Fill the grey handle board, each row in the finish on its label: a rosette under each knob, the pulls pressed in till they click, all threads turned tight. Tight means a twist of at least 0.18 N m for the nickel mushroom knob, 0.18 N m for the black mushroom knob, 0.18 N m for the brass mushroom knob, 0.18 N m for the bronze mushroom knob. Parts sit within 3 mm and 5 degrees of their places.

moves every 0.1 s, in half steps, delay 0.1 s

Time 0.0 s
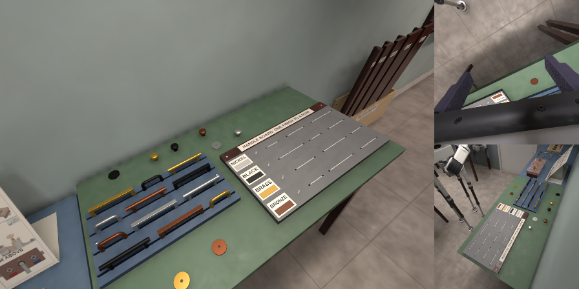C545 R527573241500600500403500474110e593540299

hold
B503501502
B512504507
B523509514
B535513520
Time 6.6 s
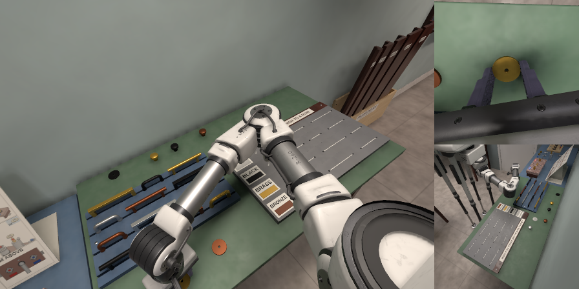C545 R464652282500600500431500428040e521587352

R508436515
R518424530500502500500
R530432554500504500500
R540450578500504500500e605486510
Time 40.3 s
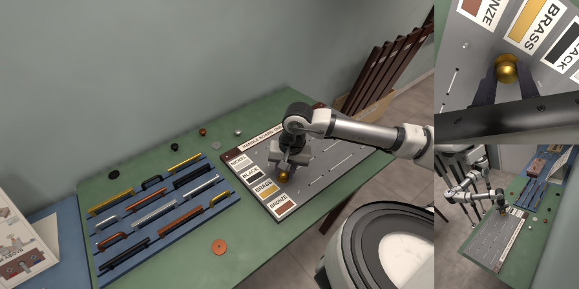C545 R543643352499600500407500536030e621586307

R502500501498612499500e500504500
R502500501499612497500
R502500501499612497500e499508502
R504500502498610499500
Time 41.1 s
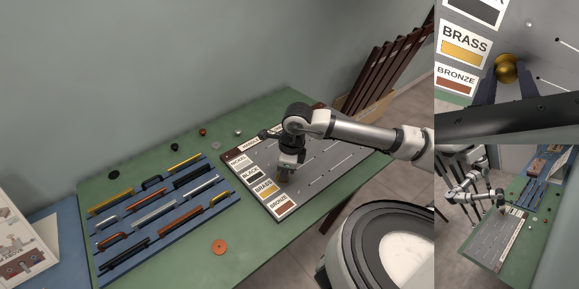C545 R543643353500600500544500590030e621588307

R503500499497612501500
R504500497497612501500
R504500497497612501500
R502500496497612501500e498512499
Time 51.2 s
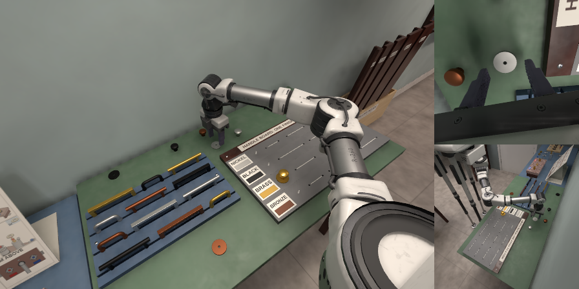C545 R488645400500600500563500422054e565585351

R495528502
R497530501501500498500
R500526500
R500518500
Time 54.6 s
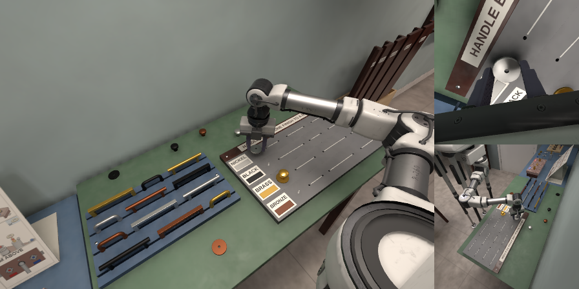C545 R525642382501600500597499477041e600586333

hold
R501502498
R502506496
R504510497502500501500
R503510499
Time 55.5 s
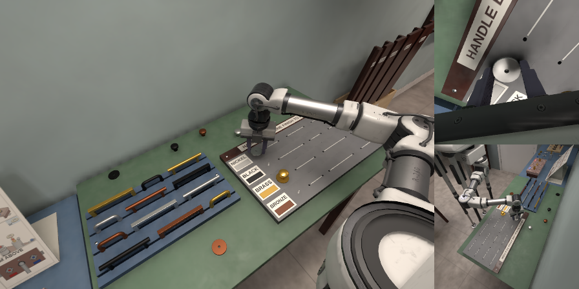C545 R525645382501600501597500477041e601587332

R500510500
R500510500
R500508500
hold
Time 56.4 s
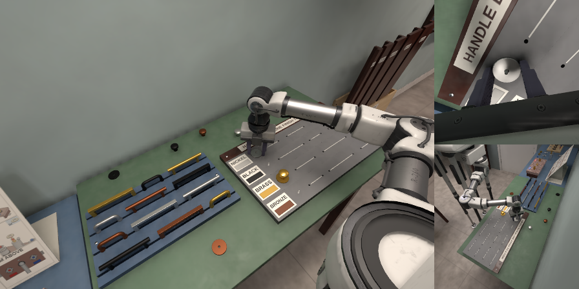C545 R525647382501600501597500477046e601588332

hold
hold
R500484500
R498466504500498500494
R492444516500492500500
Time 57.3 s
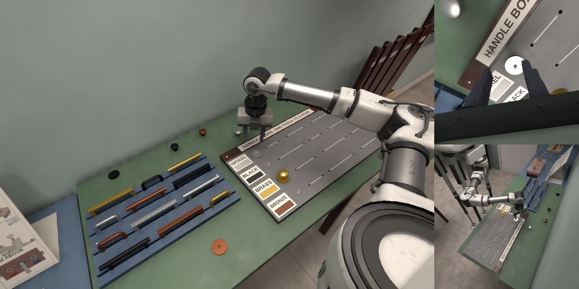C545 R522634389501600501599499487046e595581337

R459504591502468501500
R464526581502468501500
R470542566502470501500
R481544540501476498500
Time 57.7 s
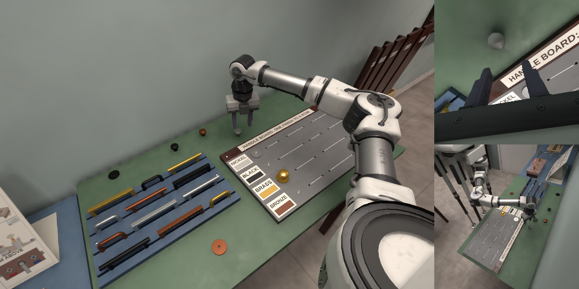C545 R514634408501600500599499510046e579580346

R494538515501482498500
R499522502502490501500
R502508501
hold
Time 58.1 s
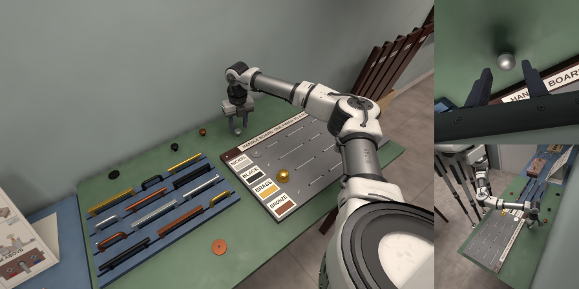C545 R511642413501600500597499524046e574584348

hold
R499510502
R498522504501500498500
R498530504
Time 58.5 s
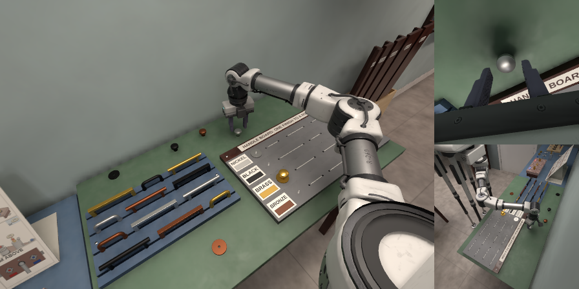C545 R511643413501600501597499524046e574584348

R499532502
R502526501
R500516500
R500508500
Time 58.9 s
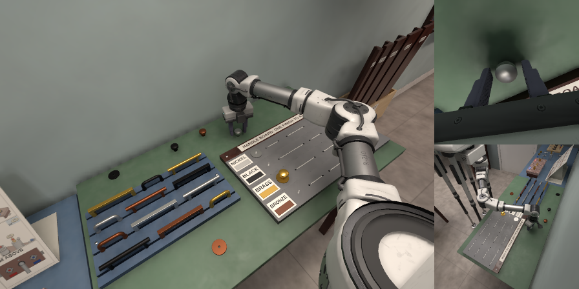C545 R511649414502600501597498524046e573587348

hold
R500500500
R500500500500500500460
R500500500500500500460
R500500500500500500460
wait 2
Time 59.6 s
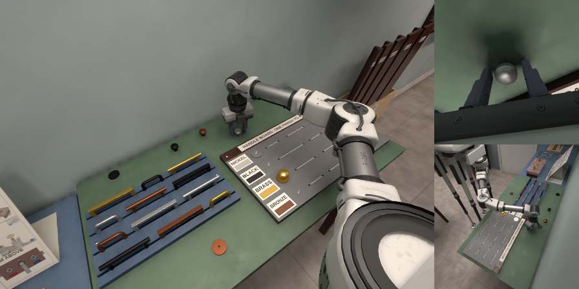C545 R511650414502600501597498524046e573588348

R500500500500500500467
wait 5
R500496500
R500492500e496502503
R500488500e496502503
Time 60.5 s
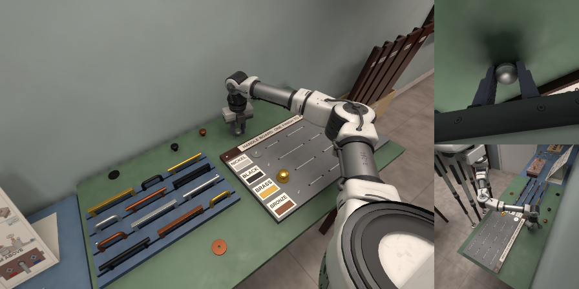C545 R511650414502600501597498524030e573587348

R500488500
R500486500
R500482500500498500500
R501478498500486500500
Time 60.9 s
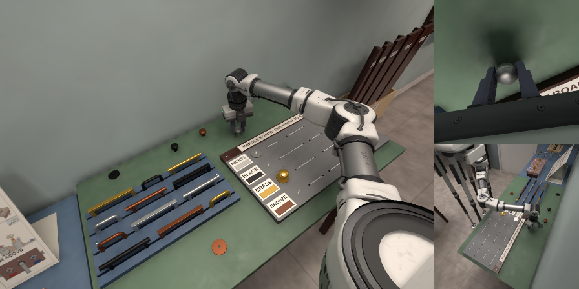C545 R511647414502600501597498524030e573587348

R502474496500472500500
R502472496498456499500
R503470495498442499500
R505470491500436500500
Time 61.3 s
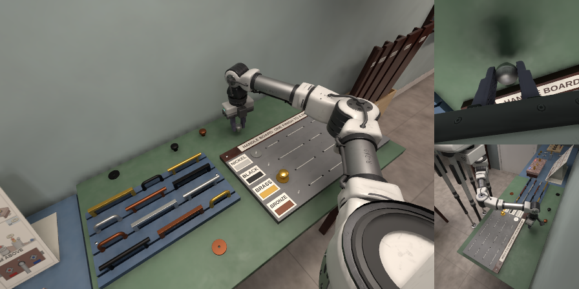C545 R511642413502600501590498543030e574584348

R507470488500436500500
R507472483500436500500
R509474480499434502500
R512478477497434501500
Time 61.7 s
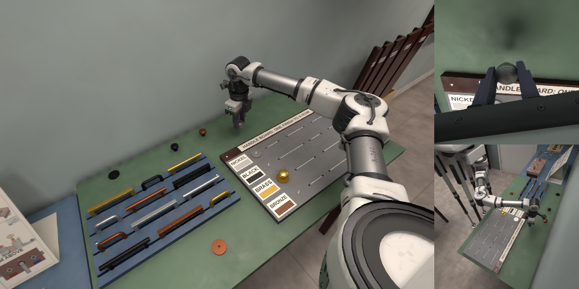C545 R512636411502600501560498580030e577581347

R513482475498436499500
R512486473500436500500
R513488471500436500500
R514492469500436500500
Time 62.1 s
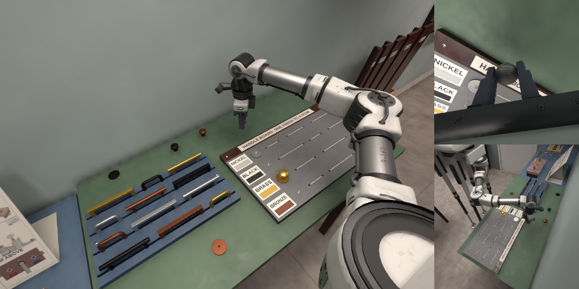C545 R515632405501600501515499599030e582579345

R514496469497436501500
R514498469497436501500
R514498469500434500500
R514500469500434500500
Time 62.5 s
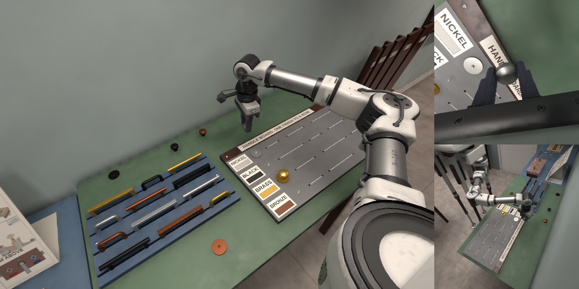C545 R518631398501600500467500594030e588578342

R514502469500436500500e524508485
R513504471498436499500e524514485
R513506471498436499500e521508486
R513506471500436500500e521506486
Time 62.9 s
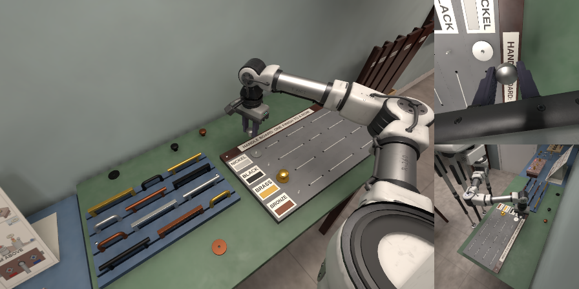C545 R521631392501600500426501567030e593580338

R514510469500436500500e522512484
R512510473499436502500e518508487
R512514477497436501500
R508514484500434500500
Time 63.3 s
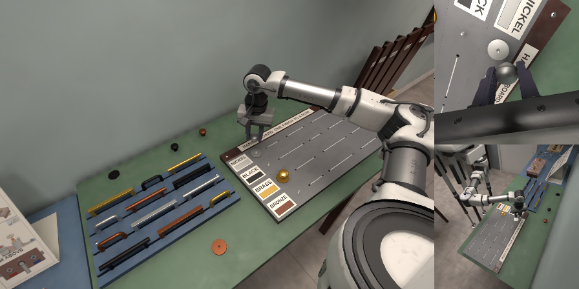C545 R523633385501600500403501525030e598582335

R505518487500434500500
R502518492500436500500
R502516496500436500500
R501514498500436500500
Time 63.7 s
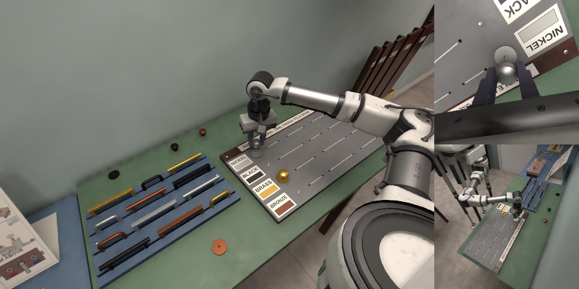C545 R525637382501600500403501476030e600584333

R500512500500438500500
R500510500500448500500
R500506500500462500500
R500502500500480500500
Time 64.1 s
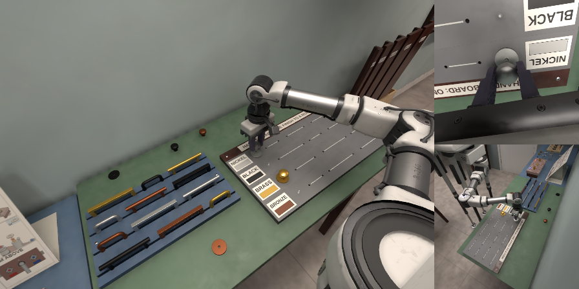C545 R525640382501600500423501437030e600584333

hold
hold
R500500500
R502504496
R503506495
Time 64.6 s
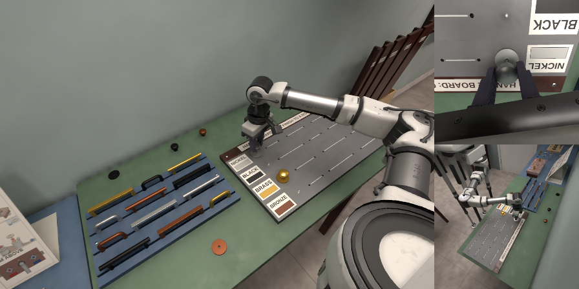C545 R525640382501600500429501430030e600584333

R502508496
R501510498
R500510500
R500508500
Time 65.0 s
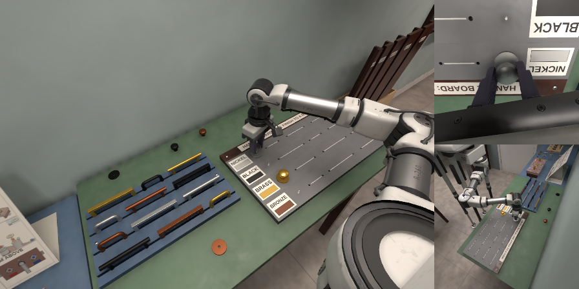C545 R525642381501600500428501430030e601585332

R500506500
R500506500
hold
hold
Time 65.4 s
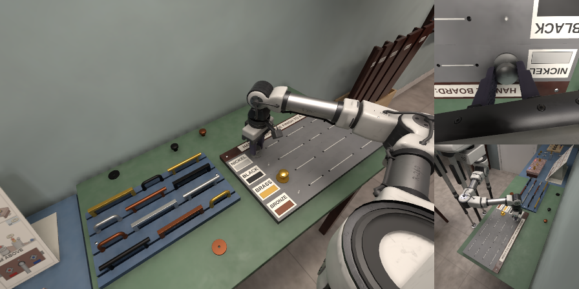C545 R525643381501600500428501430030e601586332

R500502500500546500500
R500502500500592500504e501514498
R500502500500608500500
R500502500500610500500
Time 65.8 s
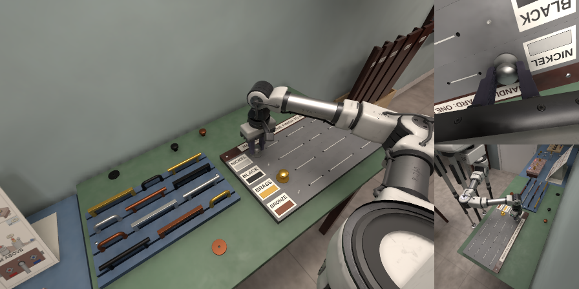C545 R525643381501600500406501466030e601587332

R502502501500610500500
R502502501500610500500
R502502501500610500500e501512498
R502502501500610500500
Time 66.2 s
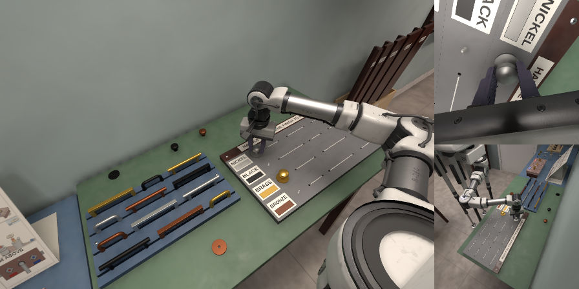C545 R525643381500600500411500546031e601588332

R502502501498610499500
R503502499498610499500
R503502499500610500500e501510498
R503500499498610499500
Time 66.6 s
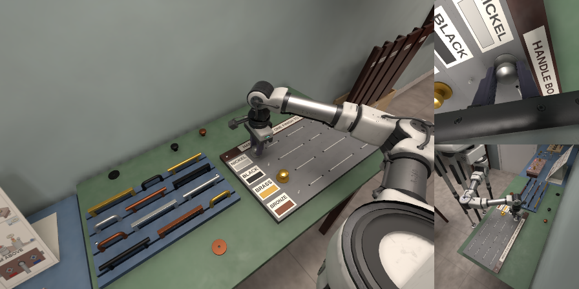C545 R525643381500600500473500596031e601590332

R503500499498610499500e498516499
R503500499498608499500
R504500497498608499500
R504500497498610499500
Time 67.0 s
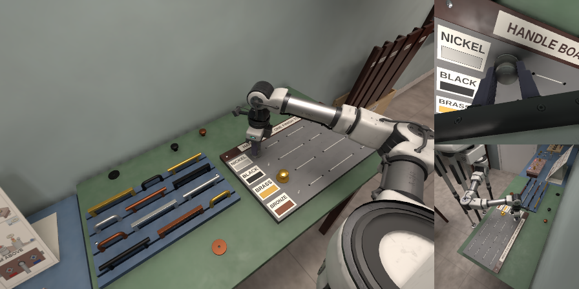C545 R525643382500600501552499586031e600592332

R504500497497610501500
R504500497497610501500e498516499
R504500497497610501500
R504500497497610501500
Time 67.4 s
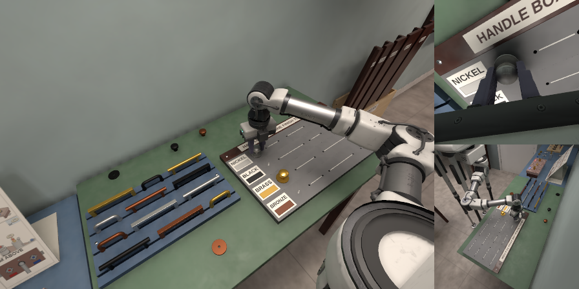C545 R525643382500600501598499520031e600594332

R504500497497610501500
R502500496497610501500e503488499
R501500498498610499500
R501500498498610499500
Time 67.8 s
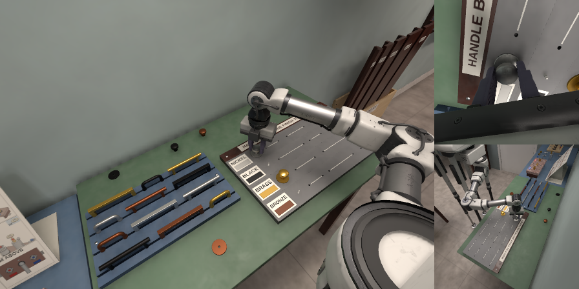C545 R525644382500600500581500442031e600595332

R501500498498610499500
R501500498498608499500
R501500498498608499500
R501500498498594499510
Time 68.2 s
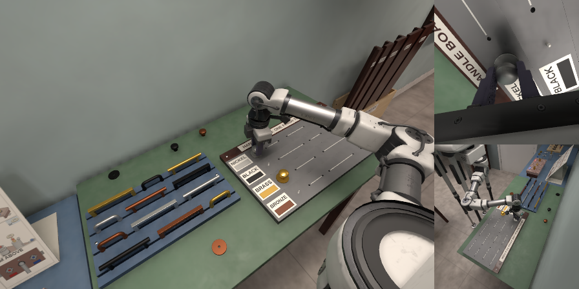C545 R525644382500600501514500401031e600595332

R501500498498518499506
R501500498498436499500
R501500498500396500500
R501500498499388502500
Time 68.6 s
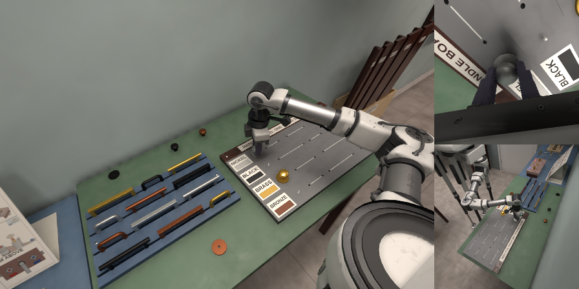C545 R525644381501600501517500402034e600595332

R500500500500388500500e499494502
R499500502500388500500
R499500502500388500500
R500500500500388500500
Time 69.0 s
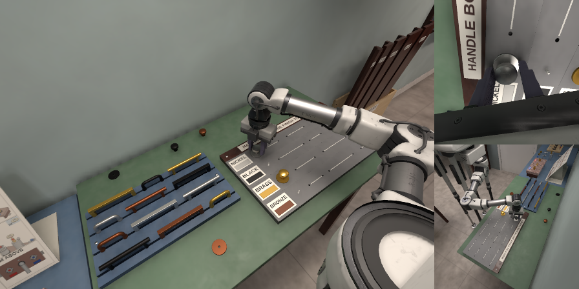C545 R525644381500600500585500447037e600593332

R500500500500388500500
R500500500502388501500
R500500500502390501500
R500500500500390500500e500500500
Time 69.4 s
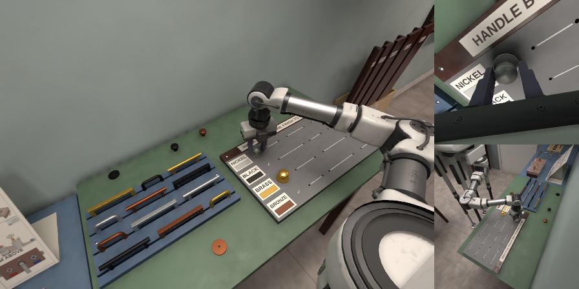C545 R525644381500600500596500528037e601590332

R500500500500388500500
R500500500500388500500
R500500500502388501500
R498500499502388501500
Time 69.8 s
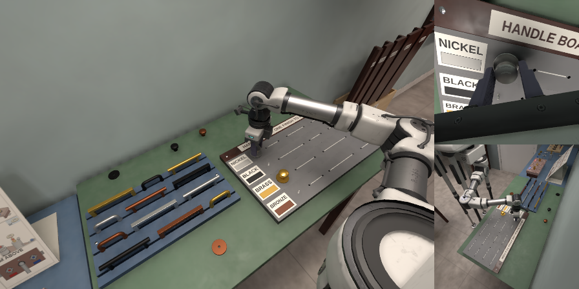C545 R525644381501600500544500590037e601589332

R500500500500390500500
R500500500500390500500
R500500500500388500500e500502500
R500500500500388500500
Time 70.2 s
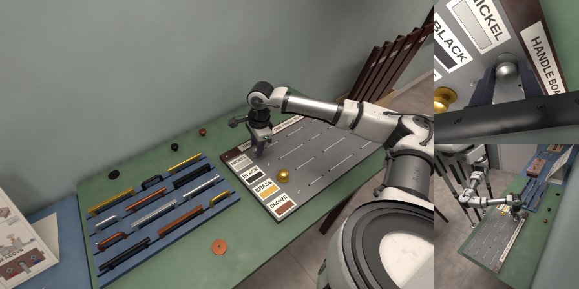C545 R525644381500600500463500593037e601587332

R500500500500388500500
R500500500500390500500
R500500500500390500500
R500500500500388500500
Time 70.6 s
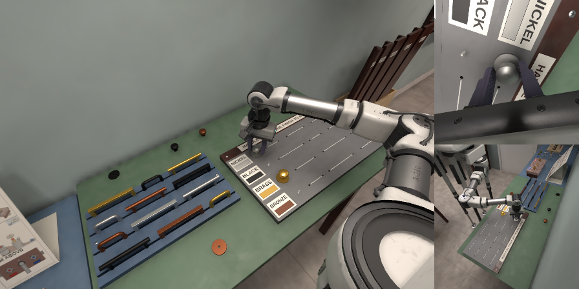C545 R525644381501600500406501535037e601586332

R500500500500388500500
R500500500499388502500e500500500
R500500500499388502500
R500500500502396501500
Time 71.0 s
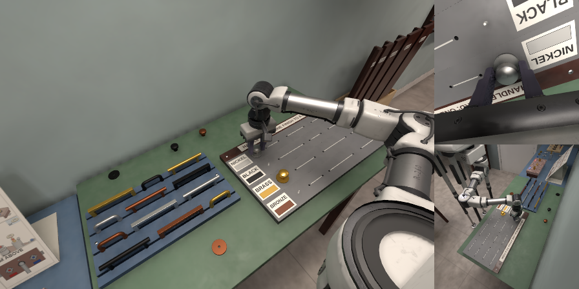C545 R525644381500600499411500454037e601585332

R500500500502436501500
R500500500500478500500
hold
hold
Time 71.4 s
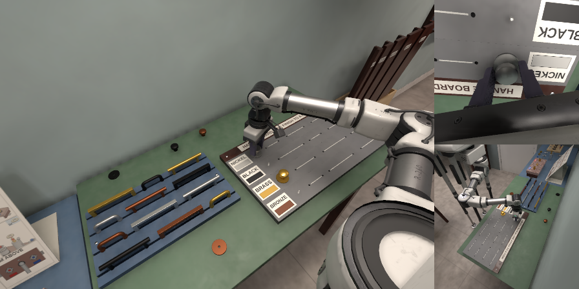C545 R525644381500600500436500423037e601585332

R500500500500546500483
R500500500500592500487e497508501
R500500500500610500500
R500500500500612500500
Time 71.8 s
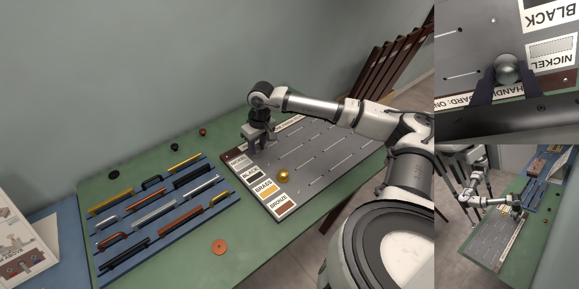C545 R525644381500600500409500458037e601585332

R500500500498612499500
R500500500498612499500
R502500501500612500500e500508500
R503500499500612500493
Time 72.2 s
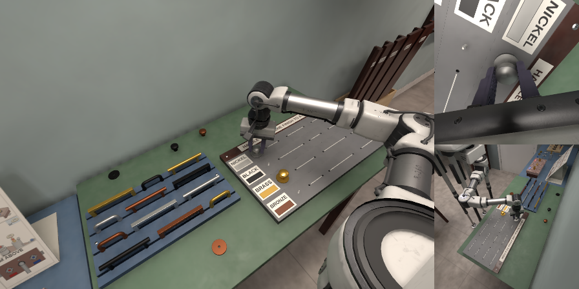C545 R525644381500600500408500539030e601586332

R503500499498612499500
R503500499498610499500e497508501
R503500499498610499500
R503500499498612499500
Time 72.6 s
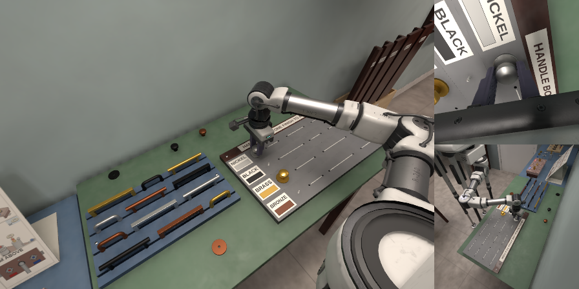C545 R525644382500600500467499594030e601587332

R503500499498612499500
R503500499496612498500
R503500499496612498500e496508503
R503500499497612501500
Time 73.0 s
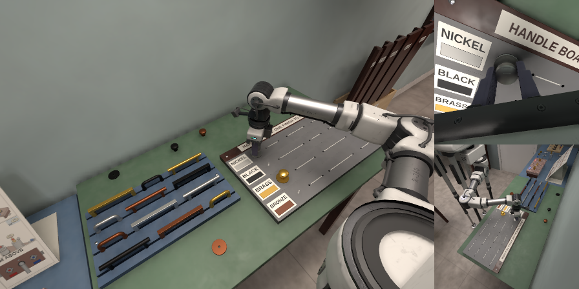C545 R525644382500600501548499588030e601588332

R504500497497612501500
R504500497497612501500e498514499
R504500497497612501500
R501500498497612501500
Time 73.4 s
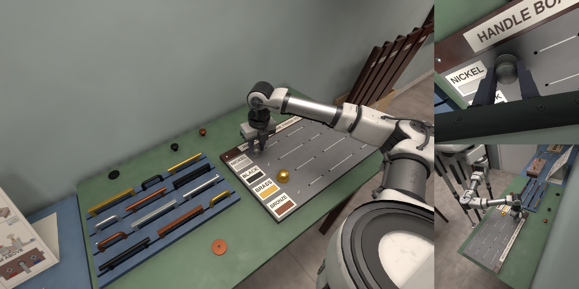C545 R525644382500600501597499523030e601590332

R501500498497612501500
R501500498498610499500
R503498499498610499500e497512501
R503498499498612499500
